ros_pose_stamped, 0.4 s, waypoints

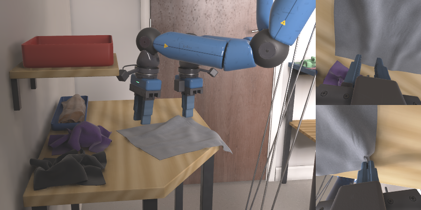R 354 -126 30, 1 1 -100, 38 -92 0, 2. L 516 4 60, 11 0 -99, -42 91 -4, 31. Base. Camera 614 1100 402, -13 -96 -27, -99 13 0
right_pose: {position: {x: 0.3541, y: -0.1261, z: 0.0305}, orientation: {x: -0.981, y: -0.195, z: -0.005, w: 0.002}}
right_gripper: {position: 0.0022}
left_pose: {position: {x: 0.5164, y: 0.0039, z: 0.0600}, orientation: {x: -0.217, y: 0.975, z: -0.011, w: 0.052}}
left_gripper: {position: 0.0314}
base: {forward: 0.0000, left: 0.0000, turn_left: 0.000}

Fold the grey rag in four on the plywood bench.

right_pose: {position: {x: 0.3507, y: -0.1306, z: 0.0292}, orientation: {x: -0.981, y: -0.195, z: -0.002, w: 0.001}}
right_gripper: {position: 0.0000}
left_pose: {position: {x: 0.5290, y: -0.0152, z: 0.0565}, orientation: {x: -0.209, y: 0.977, z: -0.007, w: 0.037}}
base: {forward: 0.0000, left: 0.0002, turn_left: 0.000}
